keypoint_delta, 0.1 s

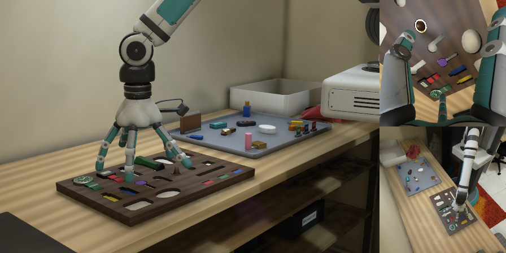R -113 329 993, 0 100 0, -71 0 -71, 158, tips 0 -90 146, 113 -37 129, 53 72 147, -53 72 147, -113 -36 129. Base. Camera 1179, 0 24 97, 100 1 0

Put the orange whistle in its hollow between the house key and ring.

R505492507491499492509499507t500513500i500500500m495493500r505493500l500500501
